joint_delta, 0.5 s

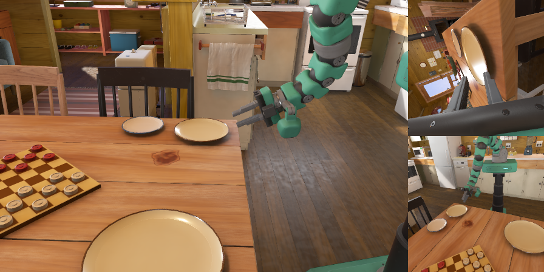R joints 50 23 -29 32 8 -30 -67, 557 -275 56, 90 -15 -41, -40 8 -91, 28. Torso joints 411. Camera 855 618 459, -19 -88 -45, -98 20 1

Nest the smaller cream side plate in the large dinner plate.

R551510508484458510444500
